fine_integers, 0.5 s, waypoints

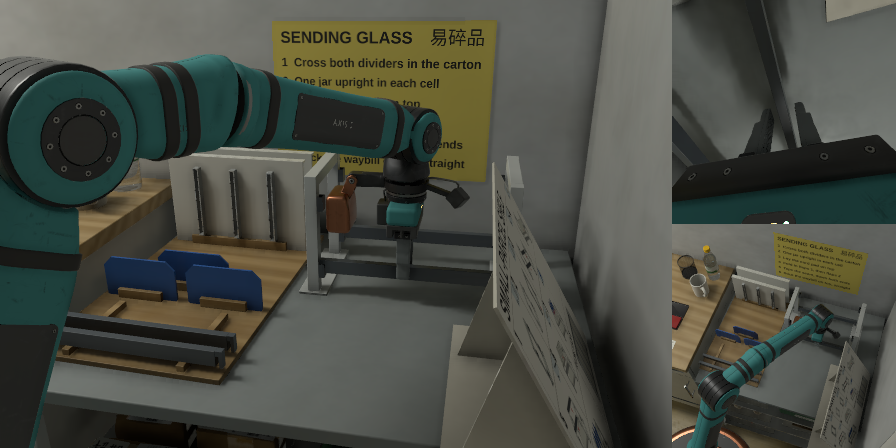R 832 -29 59, 0 0 -100, -89 -45 0, 29. Base. Camera 33 -552 509, 71 60 -36, 64 -77 -2
83219,-2906,5940,26739,-16424,-37,2937,0,0,0

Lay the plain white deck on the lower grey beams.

86772,-582,18807,26747,-16429,-14,3637,-18,13,-2
